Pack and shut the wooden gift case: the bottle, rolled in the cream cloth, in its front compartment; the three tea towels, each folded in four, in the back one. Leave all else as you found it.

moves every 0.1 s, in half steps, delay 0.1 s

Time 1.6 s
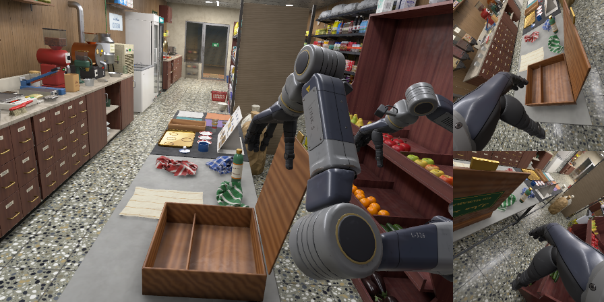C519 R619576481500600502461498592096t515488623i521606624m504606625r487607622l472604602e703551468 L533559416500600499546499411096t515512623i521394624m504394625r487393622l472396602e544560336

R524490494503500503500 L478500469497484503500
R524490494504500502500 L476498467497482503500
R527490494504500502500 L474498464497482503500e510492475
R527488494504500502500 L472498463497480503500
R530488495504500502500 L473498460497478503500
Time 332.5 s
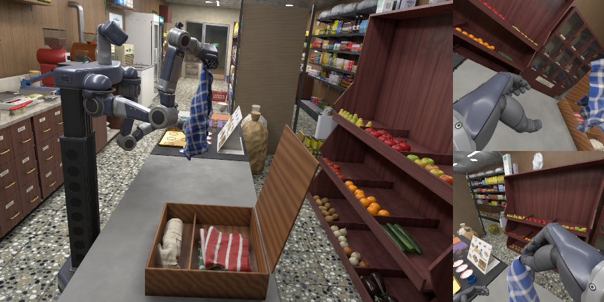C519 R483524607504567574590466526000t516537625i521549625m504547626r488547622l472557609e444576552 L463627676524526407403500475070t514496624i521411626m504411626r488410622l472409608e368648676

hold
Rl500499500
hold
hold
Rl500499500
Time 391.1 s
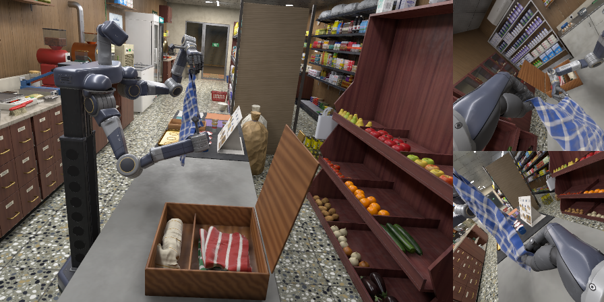C519 R469614614440538570574494567000t515538625i524548625m505547625r488547622l472589609e411628542 L461543670518591462472542586000t514457624i524449626m503452626r488453622l472451609e422576737

R501482465489516488500 L505534512496478514500
R501482465489516488500 L504534510494478514500
R499480466489516488500 L504532510494476514500
R500480467489516488500 L505534512496476514500
R499480466489516488500 L505534512496478514500
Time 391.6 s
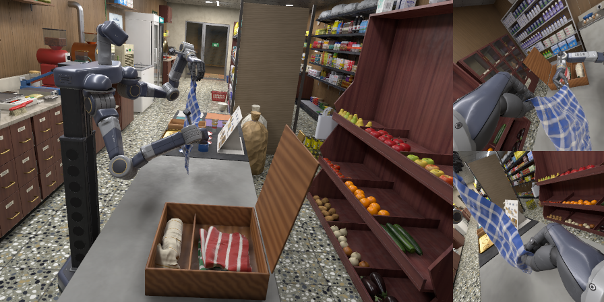C519 R470610606454550573582492557000t515538625i524548625m505547625r488547622l472589609e408628538 L463551673514591461450541577000t514457624i524449626m503452626r488453622l472451609e418583740

R499480466489514488500 L505534509496478514500
R500480467488514487500 L505534509496478514500
R500478470488514487500 L504532510495478512500
R499476472487514488500 L504532510494478511500e478522509
R496472474485514486500 L504532507495480510500e478522509
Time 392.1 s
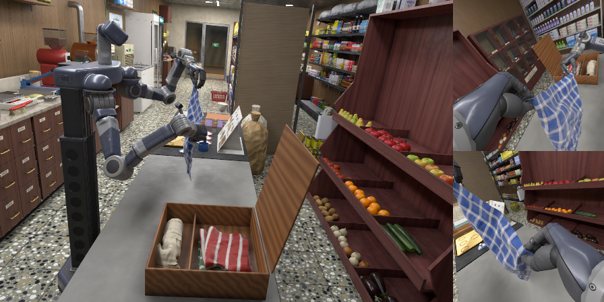C519 R471606597471562573588487546000t515538625i524548625m505547625r488547622l472589609e404627533 L465561675510591460431536563000t515457624i524449626m503452626r488453622l472451609e412589742

R494470478485512486500 L503532506495480507500e478522506
R493470480484512488500 L501532504495480507500
R494470481482512489500 L503530503495480507500
R495470483482512489500e504472475 L503528503495482507500
R495472483484510488500e504470475 L503528503497482505500
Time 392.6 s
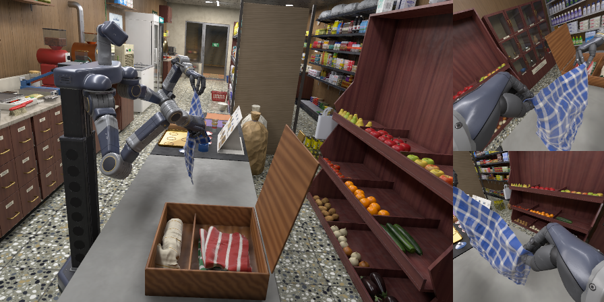C519 R471598590489577563592483536000t515538625i524548625m505547625r488547622l472589609e405620526 L466571677511590457416532545000t515457624i524449626m503452626r488453622l472451609e406597744

R494472484485508489500 L501528504496482504500
R492472485485510489500 L501526504496484504500
R494474487485510489500 L501524504497484505500
R494476487486508491500 L501524501497486505500
R495478488488508492500 L501522501496486504500
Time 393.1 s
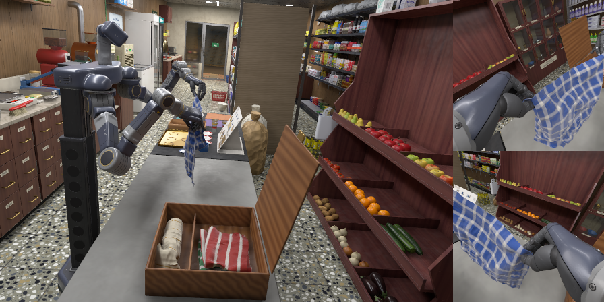C519 R471592586502585553593479531000t515538625i524548625m505547625r488547622l472589609e405615522 L468578678514589456410529531000t515456624i524449626m503452626r488453622l472451609e402601744

R495480488488508492500 L501520501497488503500
R495482488491506492500 L500518503497488503500
R496482490491506492500 L500516503498490504500
R495484491492506494500 L500514503498490504500e491502502
R496486493493504495500 L499512501499492501500
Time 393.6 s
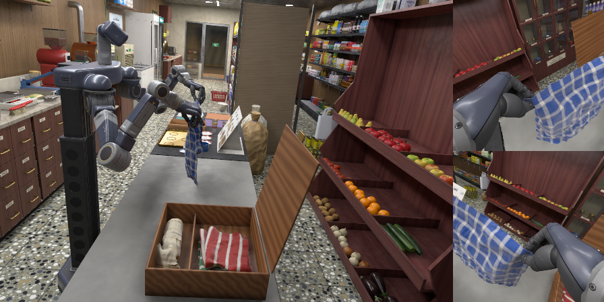C519 R470586582512590542593475527000t515538625i524548625m505547625r488547622l472589609e407608518 L469584679515588455405526519000t515456624i524449626m503452626r488453622l472451609e399605743

R496492496495502497500
L497500500500498500500
hold
hold
hold
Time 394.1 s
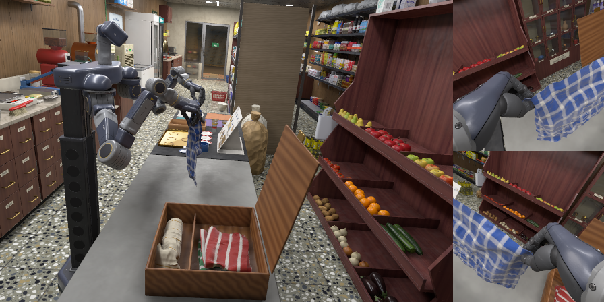C519 R470585581514591539593474526000t515539625i524548625m505547625r488547622l472589609e407607518 L469585679517588455405526515000t515456624i524449626m503452626r488453622l472451609e398606743

hold
hold
R499500501
hold
hold
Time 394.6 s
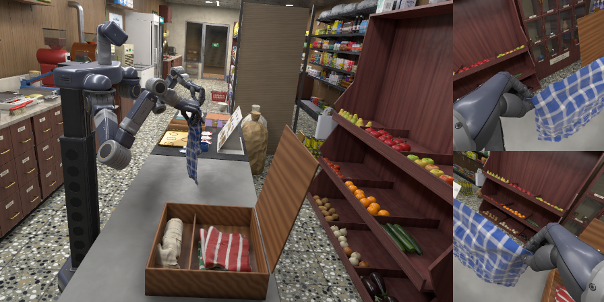C519 R470585582514591539593474526000t515539625i524548625m505547625r488547622l472589609e407607518 L469585679517588455405526515000t515456624i524449626m503452626r488453622l472451609e398606743

R497498500
hold
hold
hold
hold
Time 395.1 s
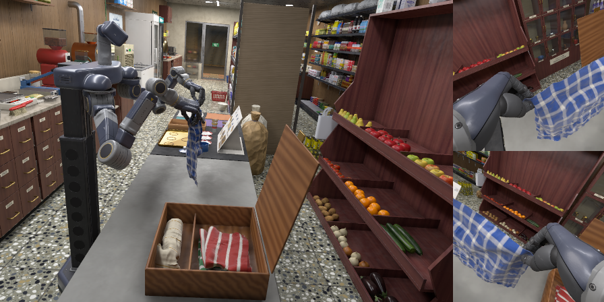C519 R470585582514591539593474526000t515539625i524548625m505547625r488547622l472589609e407607518 L469585679517588455405526515000t515456624i524449626m503452626r488453622l472451609e398606743

L500500500
R506502497 L506502497
R516504497499502499500 L514504495
R520506495497504497500 L520506495501500499500
R523506496497504497500 L524508494502500496500
R526506496499504496500 L527508494502498496500
